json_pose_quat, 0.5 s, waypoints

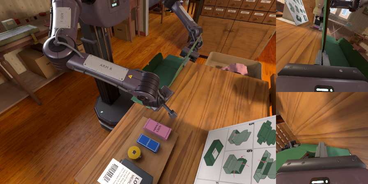R 528 -212 807, 4 69 -72, -35 -66 -66, 0. L 511 100 815, -7 -97 -23, -97 1 23, 3. Base. Camera 655 -658 1324, -38 58 -72, 86 51 -4
{"right": {"position": [0.528, -0.212, 0.807], "rotation": [0.372, -0.911, 0.172, 0.049], "gripper": 0.000}, "left": {"position": [0.511, 0.100, 0.815], "rotation": [0.500, 0.600, -0.506, 0.367], "gripper": 0.003}, "base": [0.000, 0.000, 0.000]}

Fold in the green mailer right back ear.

{"right": {"position": [0.497, -0.173, 0.806], "rotation": [0.441, -0.869, 0.214, 0.058]}, "left": {"position": [0.511, 0.100, 0.814], "rotation": [0.498, 0.600, -0.507, 0.367], "gripper": 0.000}}
